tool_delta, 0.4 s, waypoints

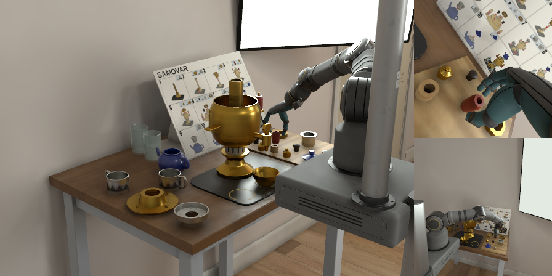R 227 679 1894, 0 100 0, -86 0 51, 39, tips 13 13 104, 20 65 105, 5 66 105. Base. Camera 730, 0 35 94, 100 1 0

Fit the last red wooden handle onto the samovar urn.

R500500506500500500497t500503500i500498500m500498500 B500500500
